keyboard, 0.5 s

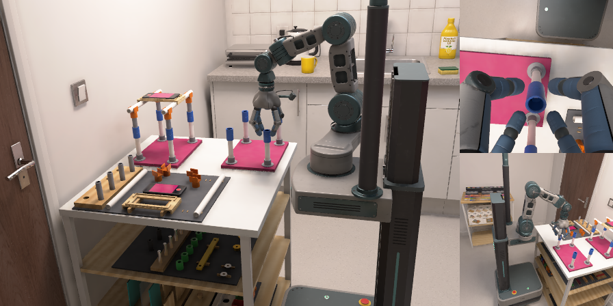R 108 613 1717, -1 100 1, -84 -1 -54, 50, tips 0 -35 157, 34 0 157, 0 34 157, -34 0 157. Base. Camera 1578, -2 38 93, 100 6 0

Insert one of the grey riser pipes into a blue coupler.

> a56 r26 s19 e13 j2 x16 thumb 0 9 -1 index -14 0 -3 middle 0 -14 -3 ring 14 0 -2
